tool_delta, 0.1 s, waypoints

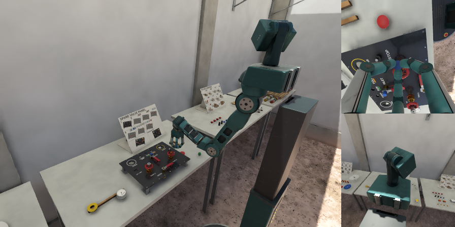R 73 752 1084, 0 100 1, -1 1 -100, 11, tips 0 -15 151, 11 7 151, -12 7 151. Base. Camera 899, 2 42 91, 100 -4 0

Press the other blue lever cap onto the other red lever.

R455590492499500485504t500523486i471483476m529483477 B500500500
